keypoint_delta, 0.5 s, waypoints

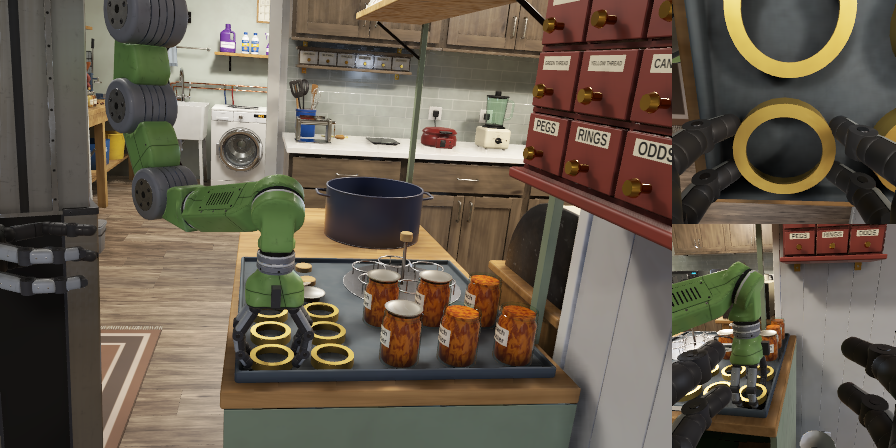R -312 252 687, 96 0 26, 26 -1 -96, 81, tips 18 -49 147, 18 48 147, -18 48 147, -18 -48 147. L -75 460 837, 0 100 0, 99 0 14, 61, tips 19 39 147, 18 -38 147, -18 -38 147, -18 39 147. Base. Camera 485, 2 27 96, 100 -7 0

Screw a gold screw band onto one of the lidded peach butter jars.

R500500500501500496499500504t500500500i500500500m500500500r500500500 L502492501480500498520500500t500471492i500540486m500541486r500460487 B500500500
